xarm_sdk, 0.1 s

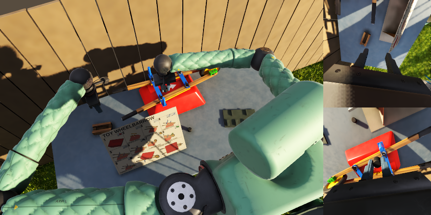R 678 89 275, 0 0 -100, 13 99 0, 22. L 632 442 401, 0 0 -100, -100 -2 0, 50. Base. Camera -5 283 1303, 49 -11 -87, -35 -93 -8
right.set_servo_cartesian([677.7, 89.4, 275.4, -179.8, -0.2, 172.5])
right.set_gripper_position(166)
left.set_servo_cartesian([631.5, 441.5, 400.9, 179.8, -0.1, -88.6])
left.set_gripper_position(384)
base.move(0.0, 0.0, 0.0)

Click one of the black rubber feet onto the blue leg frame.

right.set_servo_cartesian([662.0, 109.1, 279.2, -179.8, 0.3, 181.5])
right.set_gripper_position(154)
left.set_servo_cartesian([630.2, 441.7, 401.8, 179.9, -0.2, -88.6])
base.move(-0.1, 0.0, 0.0)
